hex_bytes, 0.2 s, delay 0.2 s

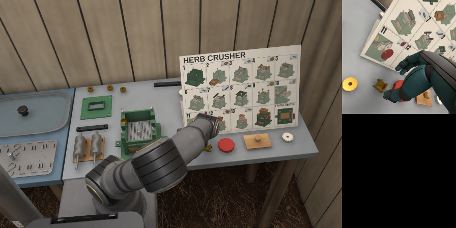R 81 884 670, 0 100 -1, 31 1 95, 47, tips 12 9 105, 18 69 106, 3 69 105. Base. Camera 956, -4 75 66, 100 5 0

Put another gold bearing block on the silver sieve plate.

8068109118008008009437F48138008007C98018007D6800800800800
